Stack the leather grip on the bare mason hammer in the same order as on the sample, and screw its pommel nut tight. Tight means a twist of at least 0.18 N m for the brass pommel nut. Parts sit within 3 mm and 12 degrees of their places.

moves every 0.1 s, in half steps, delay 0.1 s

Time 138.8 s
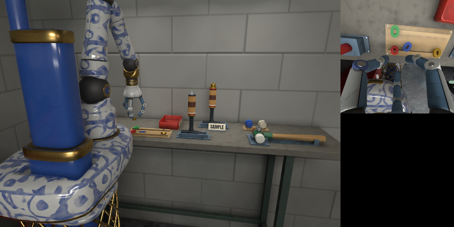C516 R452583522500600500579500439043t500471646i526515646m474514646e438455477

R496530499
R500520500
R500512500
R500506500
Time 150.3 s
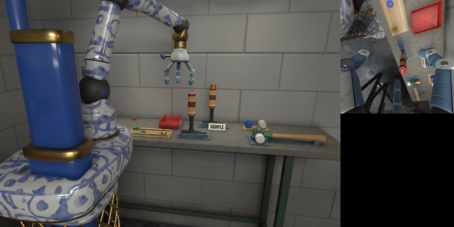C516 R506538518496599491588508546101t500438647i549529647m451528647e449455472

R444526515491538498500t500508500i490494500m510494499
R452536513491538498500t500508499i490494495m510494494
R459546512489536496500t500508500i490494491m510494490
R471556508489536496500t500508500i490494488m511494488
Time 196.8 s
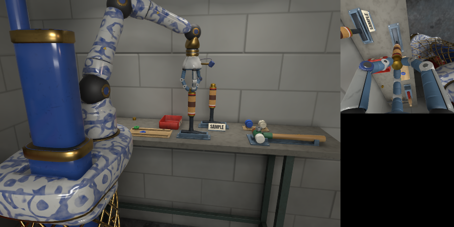C516 R525546514500600500421500438020t500482646i516509646m485509646e452460485

hold
R500494500500498500500t500507497i491495496m509494496
R500494500500494500500t500501500i499500500m501500500
R500496500500478500500t500499500i501500500m499500500
R500496500500460500500t500499499i501501499m499501499
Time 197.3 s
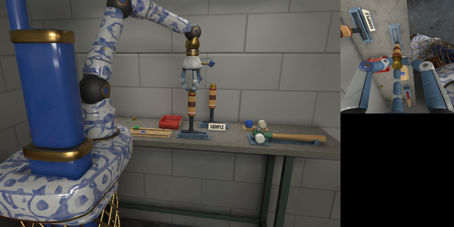C516 R525545514500600500426500432023t500480646i517511647m483509647e452460484

R500498500500438500500t500498499i502500499m499501499
R498500500498416498500
R500500498498404498500t500499500i501500500
R500500500500400500500
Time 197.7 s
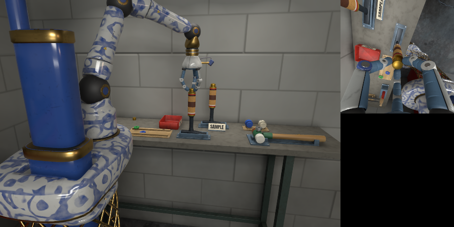C516 R525545514501600500477500403026t500478646i519511646m482510646e453459482

R500500500500396500500m499501500
R500500500498396500500
R500500500498396500500
R500500500498398500500t500499501i501501501m499500501
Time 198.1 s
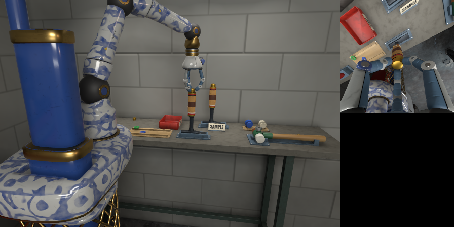C516 R525545514501600500554500416027t500479646i519511646m481511646e455459479

R500500498498398500500
R500498500500396500500t500499501
R500500500500396500500m499500500
R500500500498398500500
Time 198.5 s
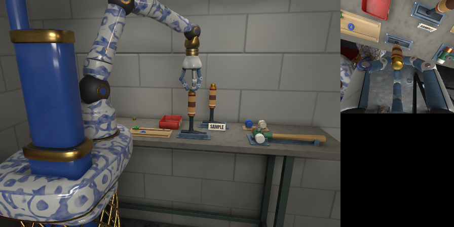C516 R525545514501600500598499479029t500477647i520512647m480511647e456458476

R500500500498396500500
R500500500498394500500m500501500
R500498500500396500500
R500498500500396500500
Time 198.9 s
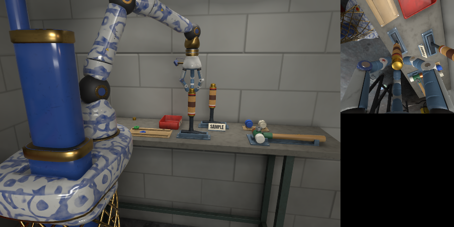C516 R525545514501600501583499556030t500477647i520512647m480512647e457458474

R502500500498396500500
R502500500498396500500
R500500500498398500500
R498500498500398500500
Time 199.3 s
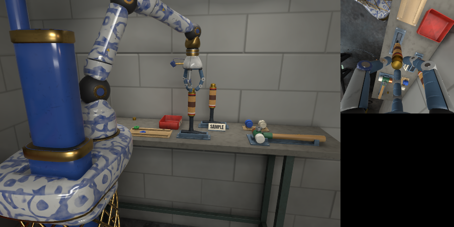C516 R525545514500600500518500598030t500477647i520512647m480512647e459458472

R500500500500396500500
R500500500498396498500
R500500500498396498500
R500498500498396500500
